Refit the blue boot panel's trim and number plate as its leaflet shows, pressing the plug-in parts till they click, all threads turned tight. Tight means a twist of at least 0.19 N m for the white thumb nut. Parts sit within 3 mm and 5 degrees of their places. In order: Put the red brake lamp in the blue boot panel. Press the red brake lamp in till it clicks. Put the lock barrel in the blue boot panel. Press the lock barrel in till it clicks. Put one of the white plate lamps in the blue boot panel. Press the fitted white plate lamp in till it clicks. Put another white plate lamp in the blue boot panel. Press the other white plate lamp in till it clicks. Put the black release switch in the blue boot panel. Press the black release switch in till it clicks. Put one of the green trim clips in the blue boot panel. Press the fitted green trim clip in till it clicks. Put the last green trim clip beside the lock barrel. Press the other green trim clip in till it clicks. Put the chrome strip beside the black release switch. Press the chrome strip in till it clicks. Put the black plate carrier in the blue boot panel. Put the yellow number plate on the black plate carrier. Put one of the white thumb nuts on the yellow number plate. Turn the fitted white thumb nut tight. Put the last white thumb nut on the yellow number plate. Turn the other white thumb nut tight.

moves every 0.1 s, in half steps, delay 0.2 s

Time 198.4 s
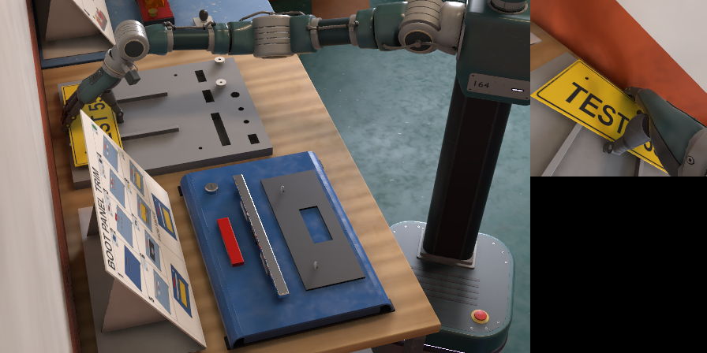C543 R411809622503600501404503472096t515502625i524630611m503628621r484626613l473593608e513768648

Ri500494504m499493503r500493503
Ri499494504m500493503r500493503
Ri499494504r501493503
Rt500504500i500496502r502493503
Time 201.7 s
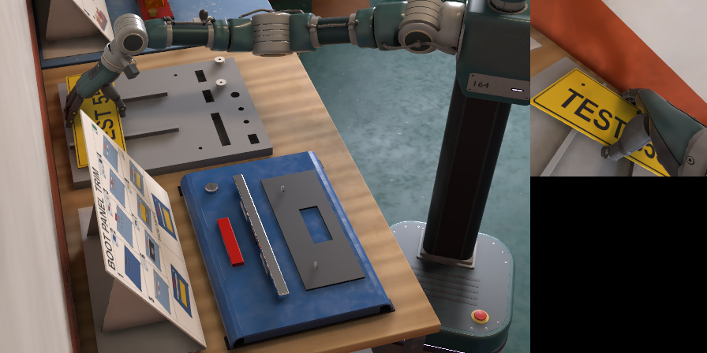C543 R411806622504600501404504472096t516496623i523618618m502617627r485616618l473593608e512767648

R504508501
Ri500499501
Ri500497501
hold
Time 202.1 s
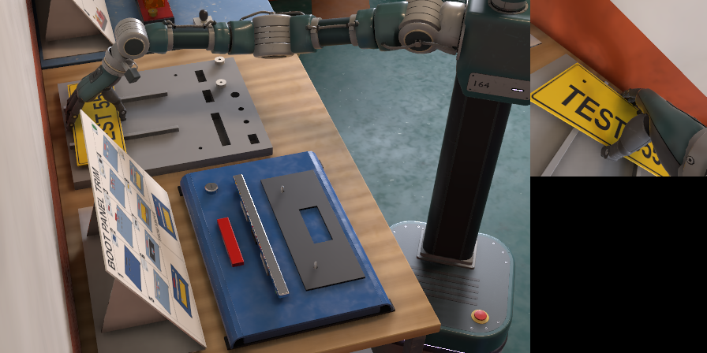C543 R411808622503600501404503472096t516496623i523619618m502617627r485615619l473593608e513768648

Ri500497501
Rt500501500i501506497m500507497r499507497l499500500
Rt500501500i503506496r498507497l499500500
Ri504505497m500507497r497507497l500501500
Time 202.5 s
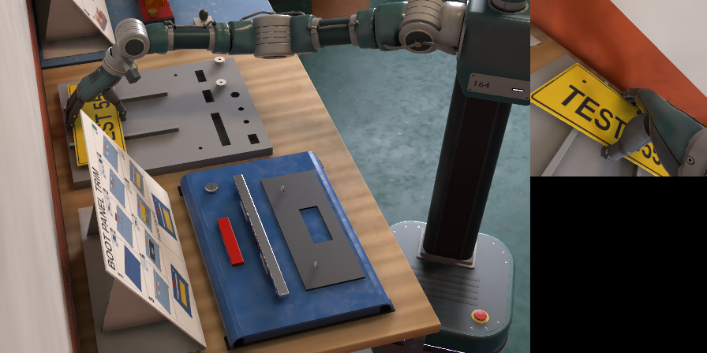C543 R411808622502600501404502472096t516496623i523617618m503616627r485615619l473593608e513768648

R507500500t500499500i501503498m501507497r498506496
Ri500505496m501507496r499507496
Ri499504497m501507496r500506496
Ri500504497m500506497r500506496
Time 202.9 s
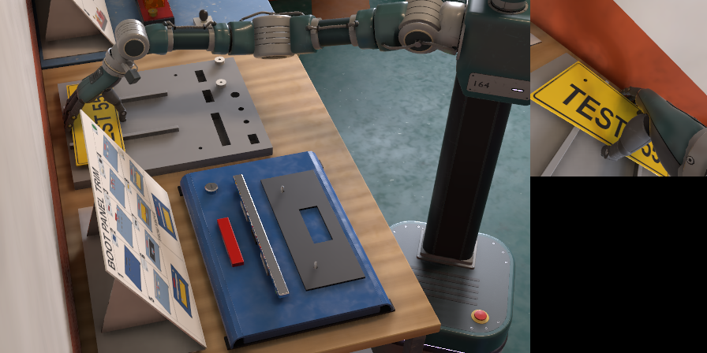C543 R411809622503600501404503472096t516496623i526625614m503626623r483625614l473593608e513768648

Rt500501500i500506496m500506497r501506495
Ri500506495m500506496r501506495
Ri499505496r501504497
Ri499504497
